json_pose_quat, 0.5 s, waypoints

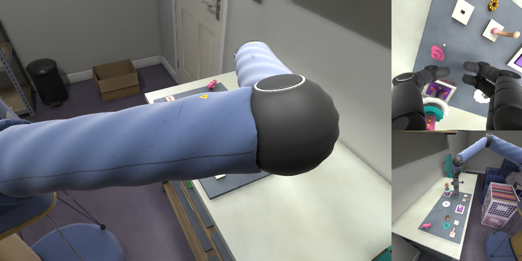R 759 -300 66, -1 1 -100, -23 97 1, 25, tips 0 -24 158, 15 22 160, -15 23 160. Camera 252 -729 764, 42 59 -69, 82 -57 1
{"arm": {"position": [0.759, -0.300, 0.066], "rotation": [0.003, 0.114, -0.994, -0.005], "gripper": 0.025, "thumb": [0.000, -0.024, 0.158], "index": [0.015, 0.022, 0.160], "middle": [-0.015, 0.023, 0.160]}}

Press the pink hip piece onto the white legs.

{"arm": {"position": [0.751, -0.342, 0.071], "rotation": [-0.001, 0.174, -0.985, -0.002]}}
